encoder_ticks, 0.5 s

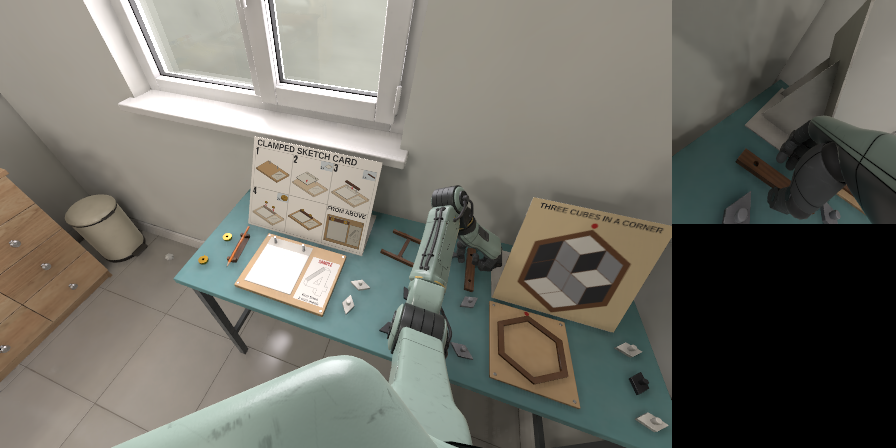R joints -46 40 67 -40 -102 78, 628 373 786, 3 -2 -100, 74 -67 4, 39, tips 19 27 149, 31 85 149, 8 85 150, -13 49 80. Torso joints 521. Base. Head 68 48. Camera 59 72 1500, 25 62 -74, 93 -37 0
1529,2500,2813,1591,890,2932,39,19,27,149,31,85,149,8,85,150,-13,49,80,521,0,0,2048,2822,2594

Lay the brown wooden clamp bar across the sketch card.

1532,2487,2795,1600,910,2953,39,20,27,149,31,85,149,8,85,150,-13,49,79,521,0,0,2048,2822,2594
